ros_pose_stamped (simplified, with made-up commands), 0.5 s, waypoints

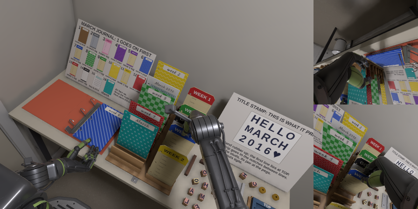R 496 -330 228, 1 10 -99, 100 -2 1, 0, tips 15 38 125, 24 53 126, 6 52 126, -10 40 66, -21 39 60. L 342 -37 77, 100 -4 3, -1 43 90, 32, tips 15 -23 124, 24 -70 125, 3 -71 125, -10 -40 61, -22 -41 55. Base. Camera 62 -296 824, 62 13 -77, 42 -89 19
right_pose: {position: {x: 0.4963, y: -0.3301, z: 0.2281}, orientation: {x: -0.713, y: -0.699, z: -0.039, w: 0.031}}
right_gripper: {position: 0.0000}
right_thumb: {thumb_x: 0.0149, thumb_y: 0.0379, thumb_z: 0.1249}
right_index: {index_x: 0.0237, index_y: 0.0525, index_z: 0.1259}
right_middle: {middle_x: 0.0064, middle_y: 0.0523, middle_z: 0.1260}
right_ring: {ring_x: -0.0101, ring_y: 0.0399, ring_z: 0.0659}
right_little: {little_x: -0.0212, little_y: 0.0394, little_z: 0.0598}
left_pose: {position: {x: 0.3422, y: -0.0371, z: 0.0769}, orientation: {x: 0.383, y: 0.581, z: 0.371, w: 0.615}}
left_gripper: {position: 0.0321}
left_thumb: {thumb_x: 0.0148, thumb_y: -0.0235, thumb_z: 0.1241}
left_index: {index_x: 0.0241, index_y: -0.0699, index_z: 0.1254}
left_middle: {middle_x: 0.0035, middle_y: -0.0712, middle_z: 0.1250}
left_ring: {ring_x: -0.0098, ring_y: -0.0402, ring_z: 0.0611}
left_little: {little_x: -0.0218, little_y: -0.0405, little_z: 0.0548}
base: {forward: 0.0000, left: 0.0000, turn_left: 0.000}

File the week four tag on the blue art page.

right_pose: {position: {x: 0.5080, y: -0.3312, z: 0.2859}, orientation: {x: -0.713, y: -0.699, z: -0.036, w: 0.029}}
right_thumb: {thumb_x: 0.0204, thumb_y: 0.0748, thumb_z: 0.1047}
right_index: {index_x: 0.0188, index_y: 0.0342, index_z: 0.1164}
right_middle: {middle_x: 0.0046, middle_y: 0.0341, middle_z: 0.1139}
right_ring: {ring_x: -0.0101, ring_y: 0.0404, ring_z: 0.0612}
right_little: {little_x: -0.0204, little_y: 0.0405, little_z: 0.0549}
left_pose: {position: {x: 0.3480, y: -0.0344, z: 0.1245}, orientation: {x: 0.353, y: 0.463, z: 0.483, w: 0.654}}
left_gripper: {position: 0.0320}
left_thumb: {thumb_x: 0.0150, thumb_y: -0.0233, thumb_z: 0.1243}
left_index: {index_x: 0.0240, index_y: -0.0708, index_z: 0.1255}
left_middle: {middle_x: 0.0065, middle_y: -0.0702, middle_z: 0.1249}
left_ring: {ring_x: -0.0098, ring_y: -0.0402, ring_z: 0.0650}
left_little: {little_x: -0.0214, little_y: -0.0395, little_z: 0.0590}
base: {forward: 0.0001, left: 0.0000, turn_left: 0.000}
